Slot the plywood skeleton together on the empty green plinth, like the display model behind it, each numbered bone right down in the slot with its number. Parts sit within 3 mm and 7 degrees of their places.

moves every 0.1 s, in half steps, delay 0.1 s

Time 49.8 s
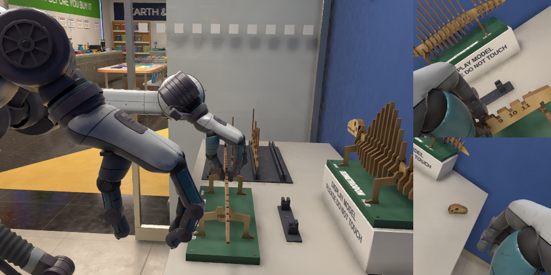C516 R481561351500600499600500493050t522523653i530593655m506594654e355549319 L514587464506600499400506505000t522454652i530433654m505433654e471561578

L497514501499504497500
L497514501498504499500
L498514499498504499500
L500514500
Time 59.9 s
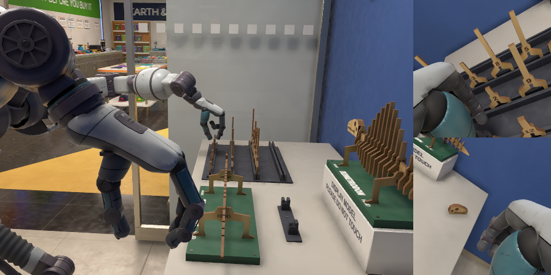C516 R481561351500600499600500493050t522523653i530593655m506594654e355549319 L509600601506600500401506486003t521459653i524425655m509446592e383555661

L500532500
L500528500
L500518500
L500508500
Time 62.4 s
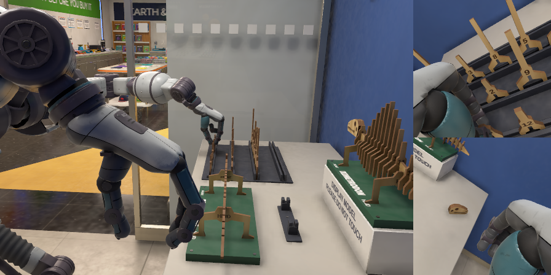C516 R481561351500600499600500493050t522523653i530593655m506594654e355549319 L509603601506600500401506486000t521454653i525432655m509446582e382556661

L501432494499506502500e509490500
L502432481499510502500e517490496
L501436457500514500500m500499499e527494494
L501442433500520500500
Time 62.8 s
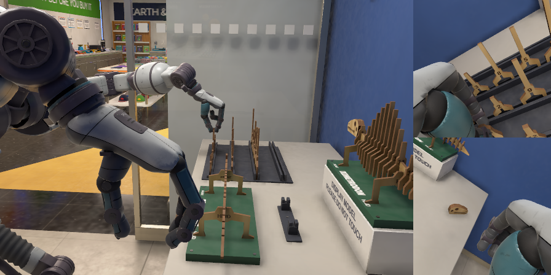C516 R481561351500600499600500493050t522523653i530593655m506594654e355549319 L509588599506600500401506492000t521454653i525432655m509445579e384554661

L502450416500526500500
L503460403500528500500
L501470398500530500500
L500474395500530500500
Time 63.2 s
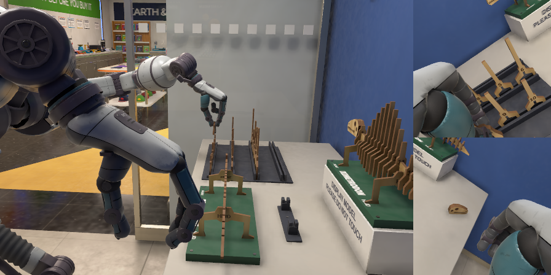C516 R481561351500600499600500493050t522523653i530593655m506594654e355549319 L509578579507600499401507511000t521454653i525432655m509444579e394555658

L500478395497530501500e567500471
L501480393497530501500
L501482393498528499500
L501488393498528499500
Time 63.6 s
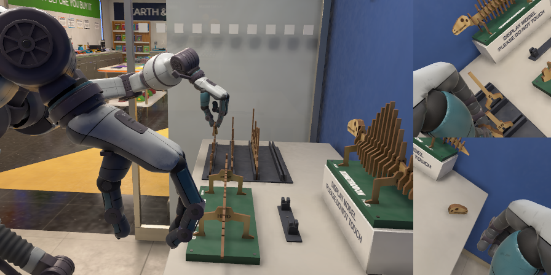C516 R481561351500600499600500493050t522523653i530593655m506594654e355549319 L509574559506600497405507530000t521454653i525432655m509444579e409556652

L503490394498530499500e571504457
L503490392498530499500e574502451
L502490392497530501500e573504449
L501492393500530500500e572504444
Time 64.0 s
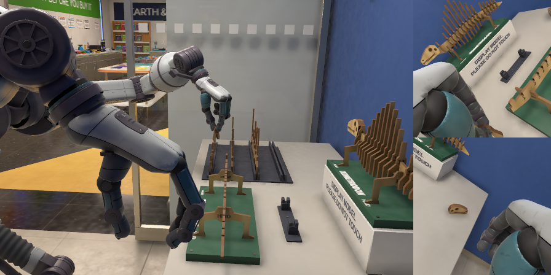C516 R481561351500600499600500493050t522523653i530593655m506594654e355549319 L509571533506600496415507553000t521454653i525432655m509444579e425557642

L501494393498530499500e569504441
L500494391498528499500e568506438
L501494393498528499500e566504433
L501496393498530499500e564504430
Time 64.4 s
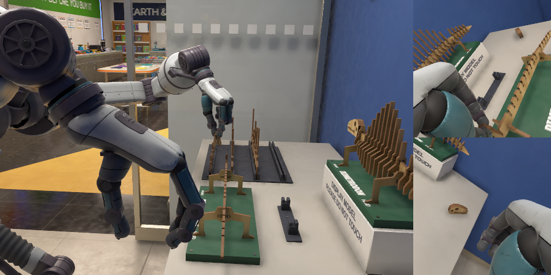C516 R481561351500600499600500493050t522523653i530593655m506594654e355549319 L510570513505600494427507568000t521454653i525432655m509444579e440558629

L501496393498530499500e561504426
L500498391498528499500e561504420
L502498392498528499500e558504416
L502500392500530500500e555504415
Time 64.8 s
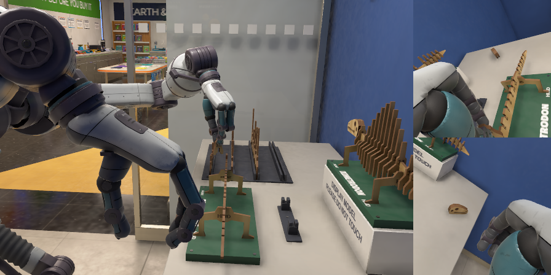C516 R481561351500600499600500493050t522523653i530593655m506594654e355549319 L510569486503600493446508584000t521454653i525432655m509444579e454558613

L502498392498530499500e550502411
L499500393498528499500e544504408
L501502393498528499500e541504407
L501506393498530499500e538504403
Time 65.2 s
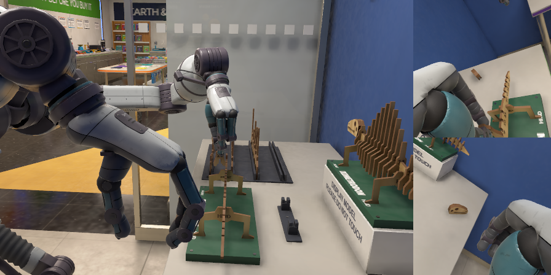C516 R481561351500600499600500493050t522523653i530593655m506594654e355549319 L510569463501600492466508594000t521454653i525432655m509444579e465559593

L502510392498528499500e532506401
L502510392498524499500e527502403
L499514393498518499500
L500518395499510497500
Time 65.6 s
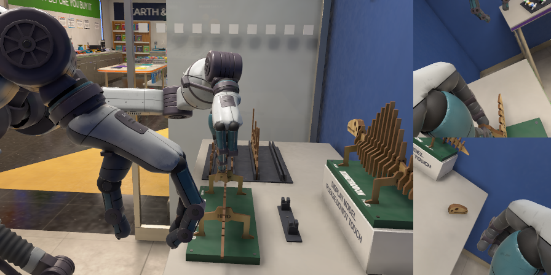C516 R481561351500600499600500493050t522523653i530593655m506594654e355549319 L510571439500600491485508598000t521454653i525432655m509444579e473559571

L501526398499504497500
L500536404
L499548421e502514440
L500554441
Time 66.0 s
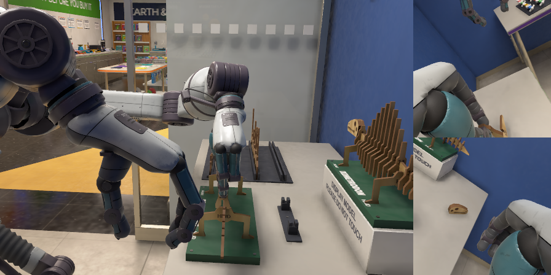C516 R481561351500600499600500493050t522523653i530593655m506594654e355549319 L510576420500600492489508599000t521454653i525432655m509444579e476561551

L501550468
L500540489
L502522501
L501510503
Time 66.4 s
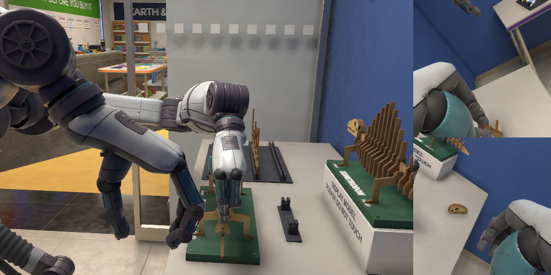C516 R481561351500600499600500493050t522523653i530593655m506594654e355549319 L510587411500600491488509599000t521454653i525432655m509444579e475565545

hold
Lt502492498
L500500500
hold
